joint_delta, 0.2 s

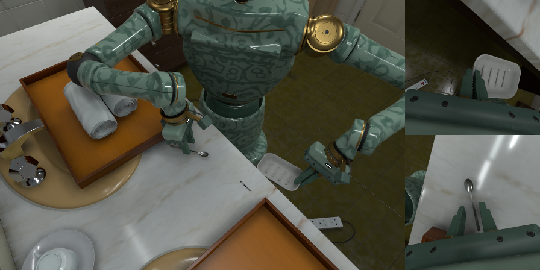R joints 103 30 -73 111 -127 113 -45, 510 -62 828, 1 21 -98, 100 -4 0, 28. L joints 68 78 -54 126 -113 70 6, 503 269 756, 27 -42 -86, -36 -88 32, 3. Torso joints 118. Camera 886 72 1437, -56 -14 -82, -25 97 1

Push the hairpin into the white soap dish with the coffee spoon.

R494502497499496494500500 L500501501500503499499497
